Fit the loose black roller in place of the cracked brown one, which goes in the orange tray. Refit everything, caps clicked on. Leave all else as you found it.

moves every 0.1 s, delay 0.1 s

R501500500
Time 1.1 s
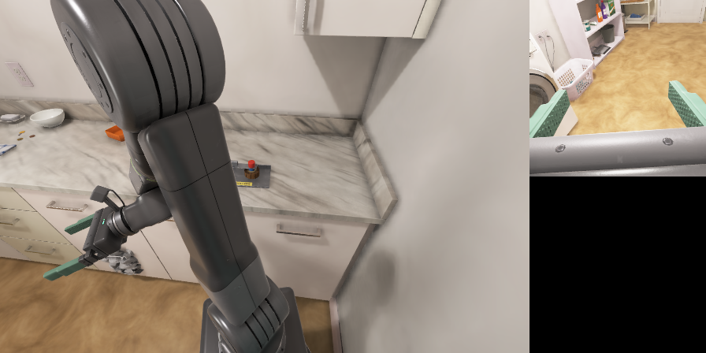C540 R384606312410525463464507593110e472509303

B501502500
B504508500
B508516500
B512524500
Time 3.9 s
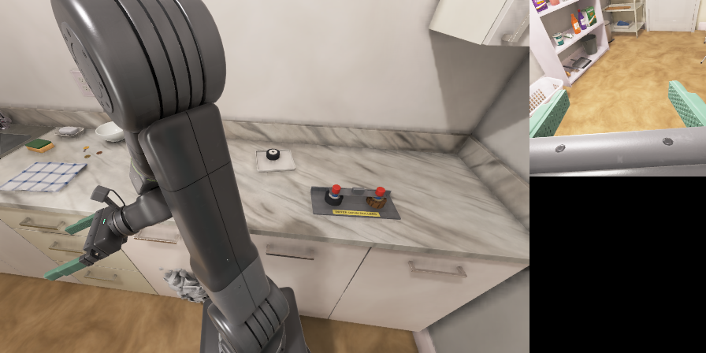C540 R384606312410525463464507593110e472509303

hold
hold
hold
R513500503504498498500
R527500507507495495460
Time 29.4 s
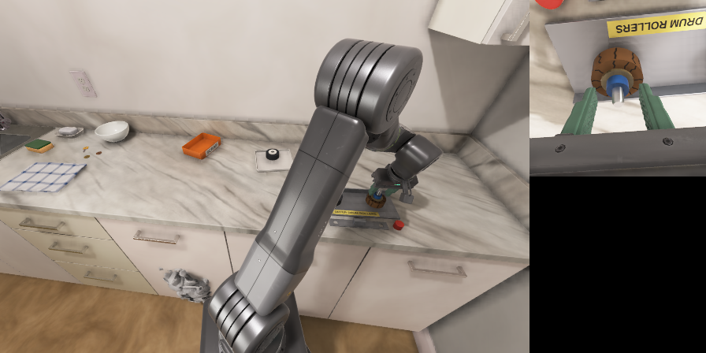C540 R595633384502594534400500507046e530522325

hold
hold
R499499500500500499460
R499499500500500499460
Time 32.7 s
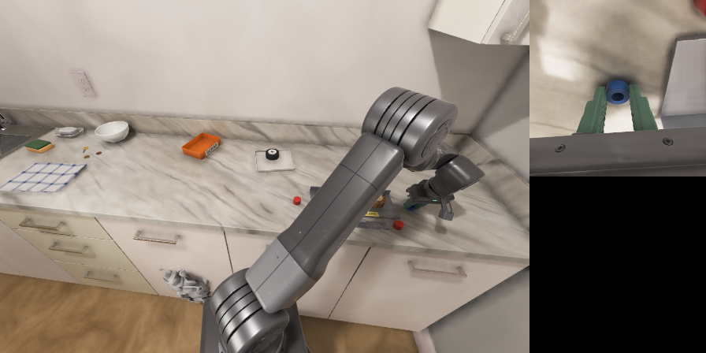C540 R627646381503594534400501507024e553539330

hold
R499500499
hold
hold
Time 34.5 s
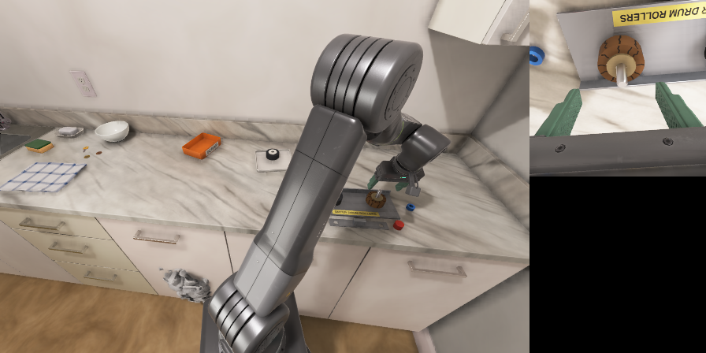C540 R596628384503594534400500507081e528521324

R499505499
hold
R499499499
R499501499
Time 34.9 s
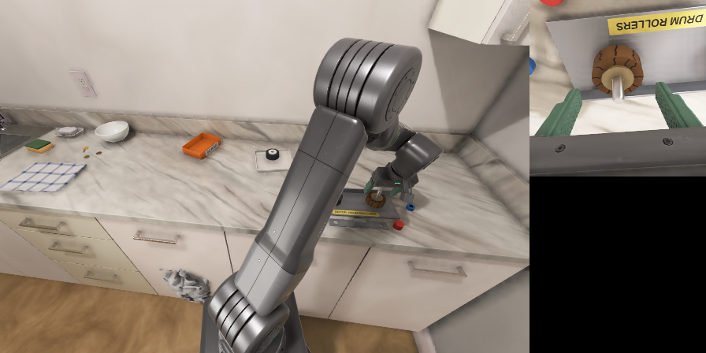C540 R595631384503594534400500507081e529521324

R499509500
R499518500
R499519500
R499514499
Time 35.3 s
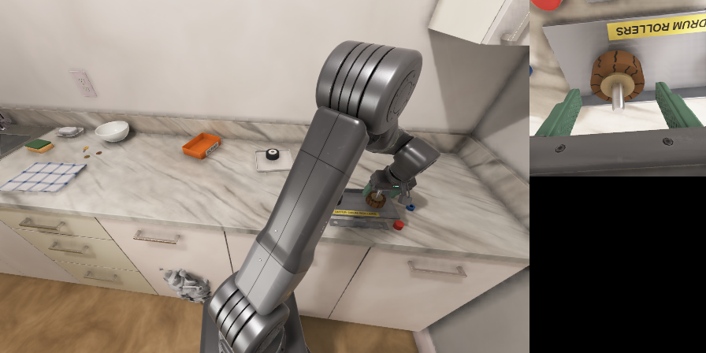C540 R595636384503594534400500507081e531523327

R498507499
hold
R499499499
R500499499500500500460
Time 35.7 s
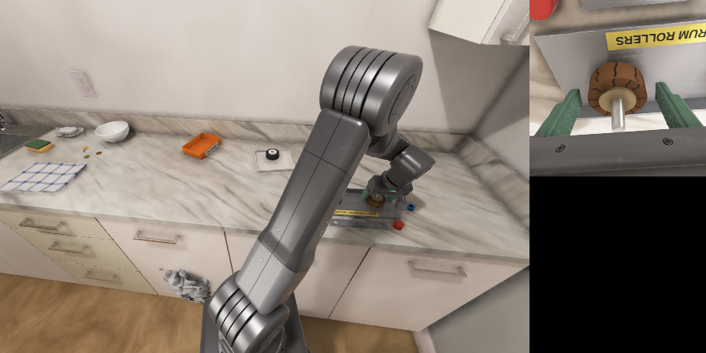C540 R595639384503594534400500507081e532524327

R500499499500500500460
R499499499500500500460
hold
R499500500500500500460
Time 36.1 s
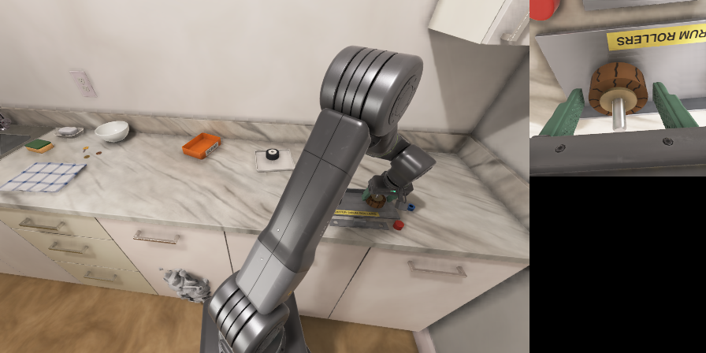C540 R595639384502594534400500507061e532524327

R499500500500500500490
R499500500500500500490
R499500499500500500490
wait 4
R499492500
R499484500
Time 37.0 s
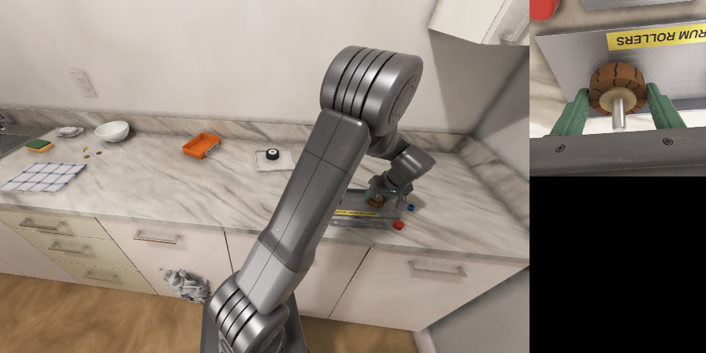C540 R595638384502594534400500507061e531524327

R499475499
R499469499
R500465499
R497467501501499500500
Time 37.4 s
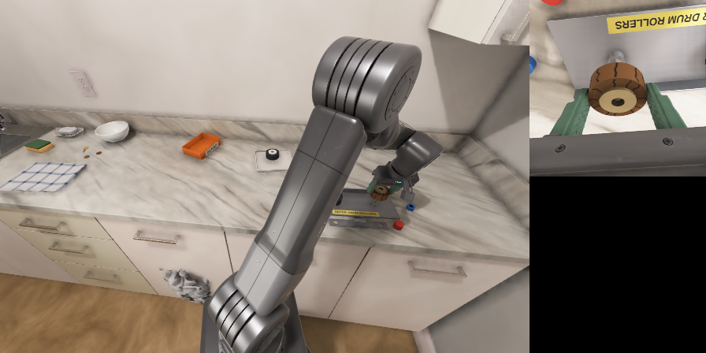C540 R595624384502594534400500507061e527520323

R484478508501498500500
R469490515500497500500
R458497521500496500500
R452498525500495500500
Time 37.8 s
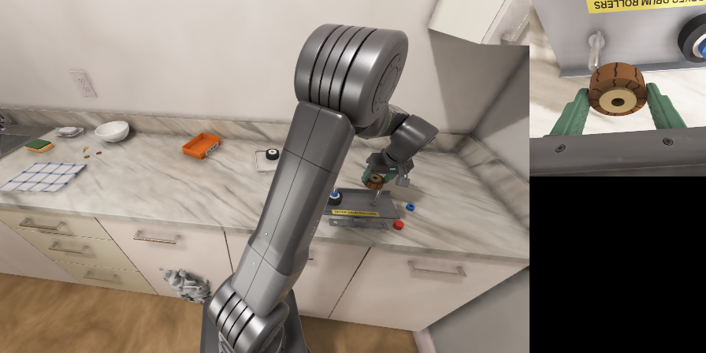C540 R584620390501594535400500503061e519517321

R450498526500495500500
R450499525500495500500
R450499525501494500500
R450499525501494501500
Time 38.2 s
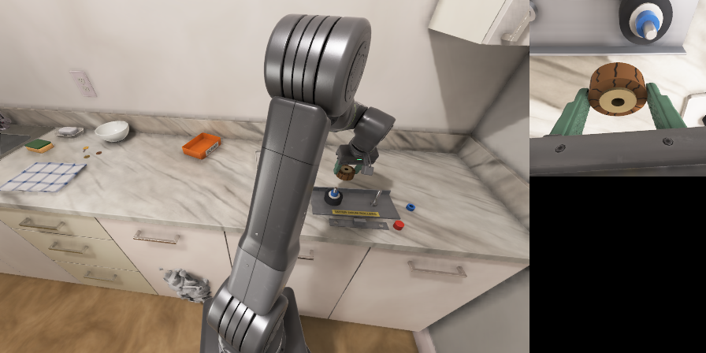C540 R562620401499594535400500495061e510515323

R450500525500494501500
R450500525500493500500
R450499525500493500500
R450499525501493500500
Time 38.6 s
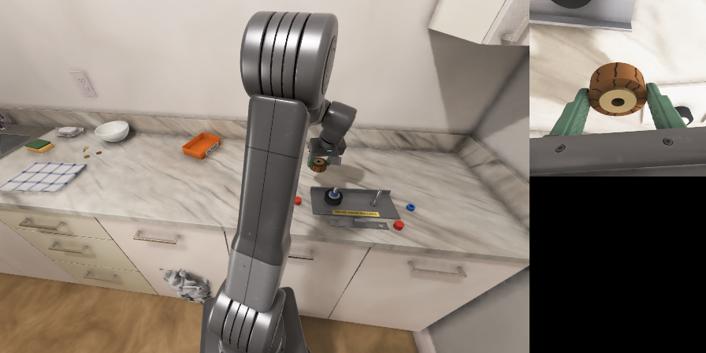C540 R540620413495594534401500485061e503514326

R451500525501493500500
R450500525500493500500
R450500525500493501500
R450500524500493501500
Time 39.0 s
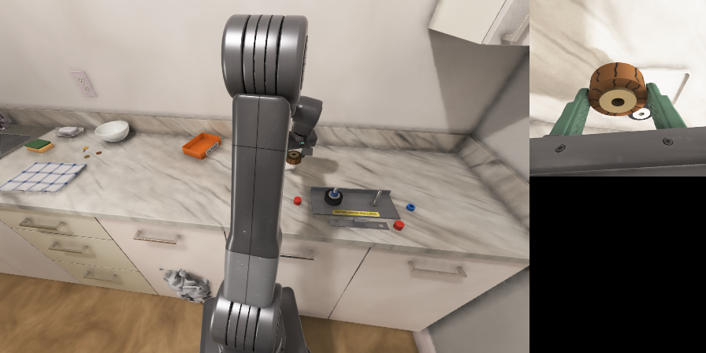C540 R518621424492594533403500475061e496516331

R451500524501493500500
R451501524501493500500
R451500525501493501500
R451500524500493501500
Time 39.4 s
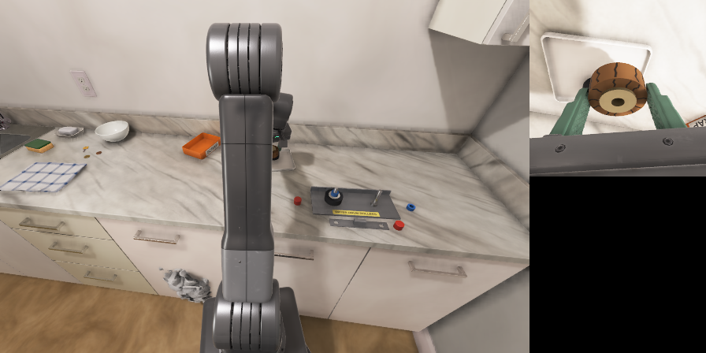C540 R496621435488594532406500465061e489519337

R451500524500493500500
R450501524500493500500
R450501525501493500500
R451501525501493500500
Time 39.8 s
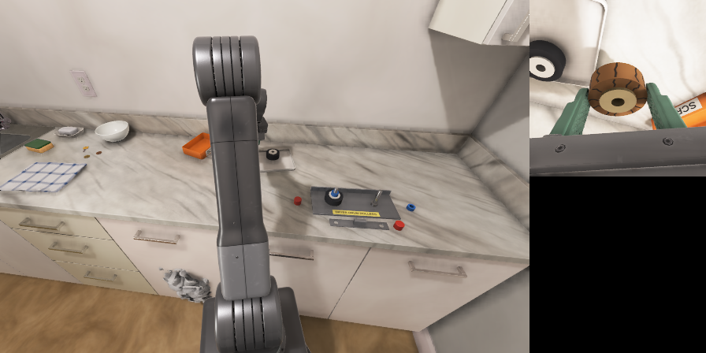C540 R474622446485594531411500455061e480524345

R452501524500493501500
R452501524500494501500
R451501525501494500500
R451502524501494500500
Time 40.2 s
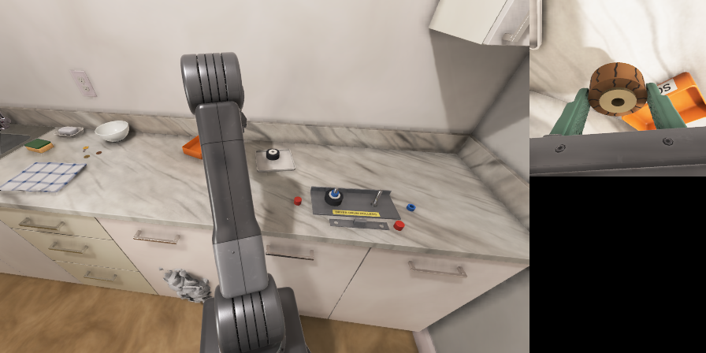C540 R453623457482594529416500446061e471532354

R451503524500494501500
R452503525500494501500
R452503525501495500500
R454504523501496500500
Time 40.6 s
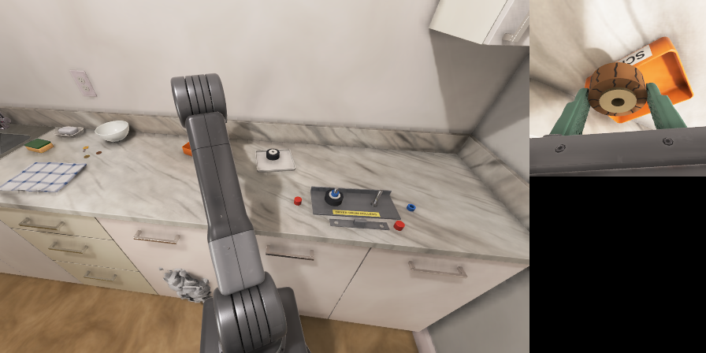C540 R431625468480594527421500439061e460545364

R463505518501496500500
R475506513501496501500
R487503506500497501500
hold
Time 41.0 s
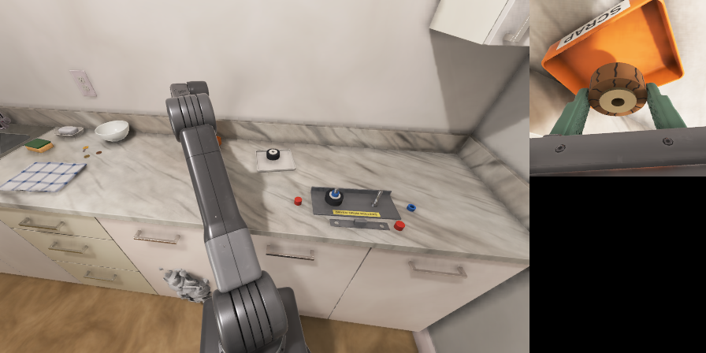C540 R419628474478594526424500435061e453556369

hold
hold
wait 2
R502499499
R503499499
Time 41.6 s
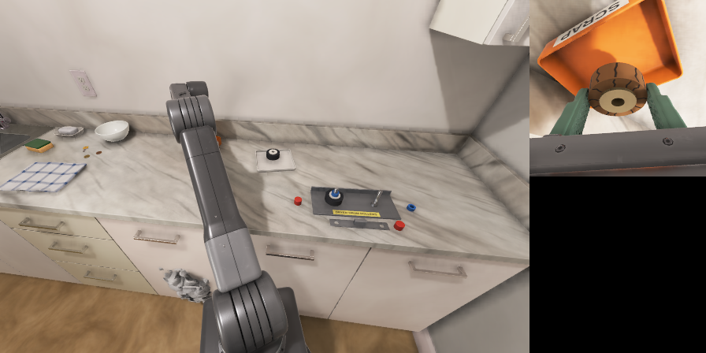C540 R419628474478594526424500435061e453556370

hold
hold
hold
R501509499
R501520499
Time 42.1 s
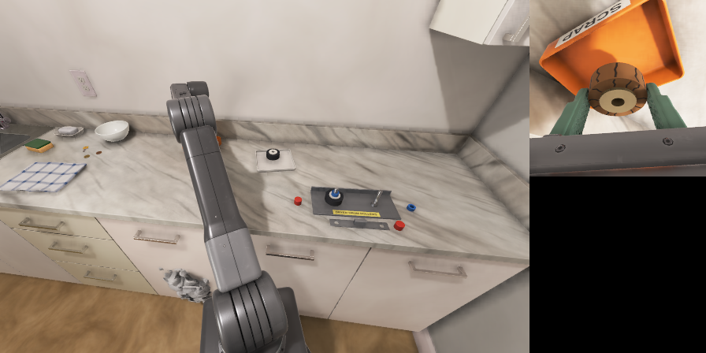C540 R419629474478594526424500435061e453556370

R500528499
R500529499
R501522498
R501512499501500500517
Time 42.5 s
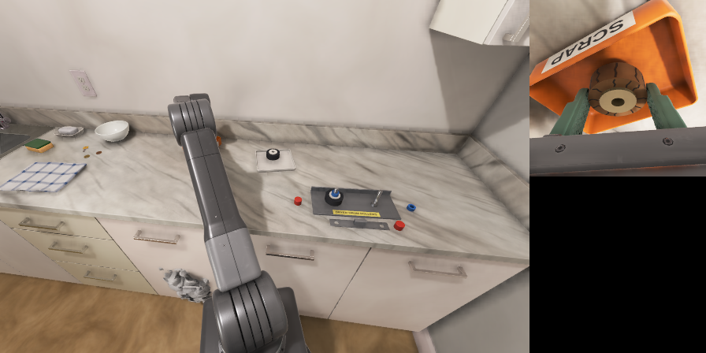C540 R419641474478594526424500435061e453560372

R501504499
R500500499500500500500
hold
R501499499
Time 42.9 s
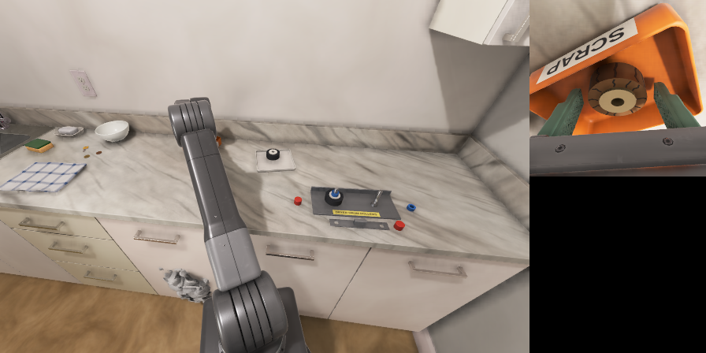C540 R419643474478594526424500435078e452560372

hold
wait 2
R501482499
R503465499
R514464496500504500500
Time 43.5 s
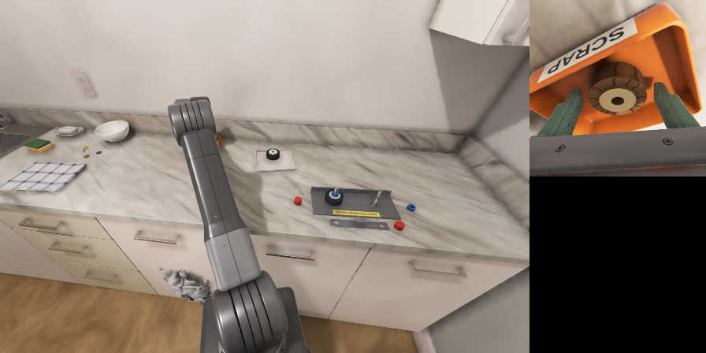C540 R419638474478594527424500435078e453557370

R528476493500508500510
R542484491500511500500
R551488489501512501500
R556492488501513501500
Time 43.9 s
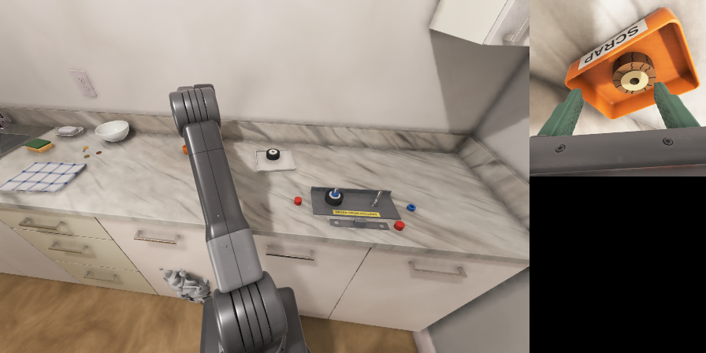C540 R433628472481594529416500445088e462546365

R557494488500514500500
R556497489500515500500
R556498488500516500500
R556499487500516500500
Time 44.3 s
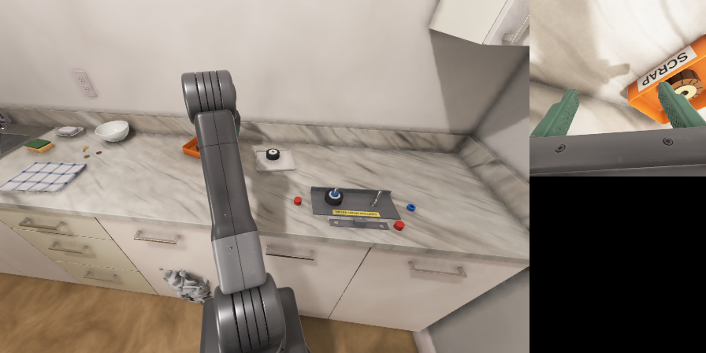C540 R458626467487593534406500465088e472537360

R556500488501515499500
R556502488501515499500
R556503488500515500500
R555504488500514500500
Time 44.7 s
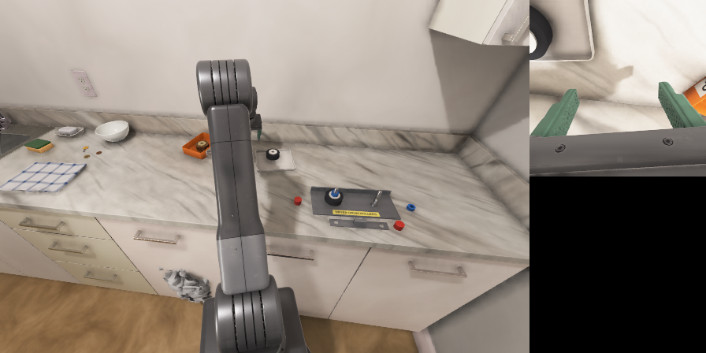C540 R482627462496593537401500488088e481533356

R553507488500513500500
R542509490500511500500
R529509493501509500500
R514506496
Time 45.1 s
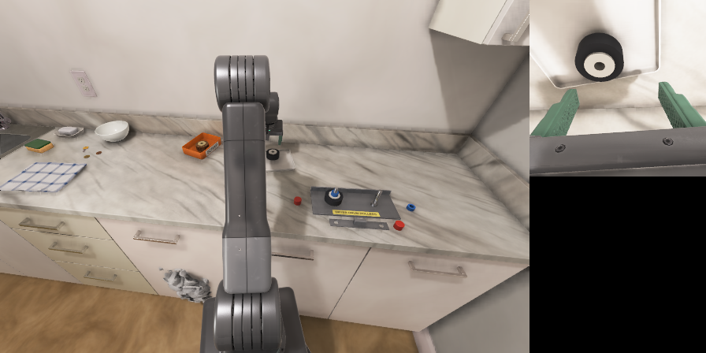C540 R504631458502593537400499507088e488532356

R504501498500502499500
R499499499
hold
hold
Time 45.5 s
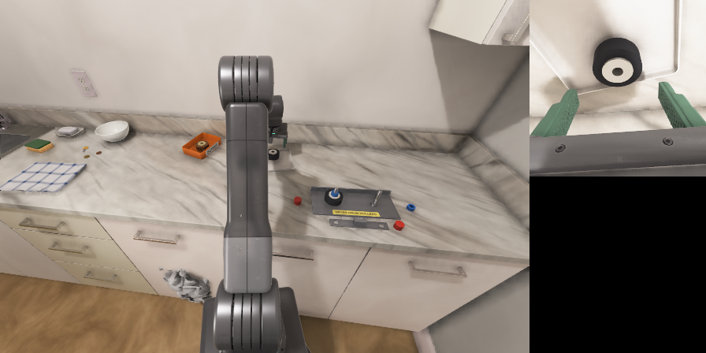C540 R505631458504593537400500509088e488532356

hold
R499499499
R498499499
hold
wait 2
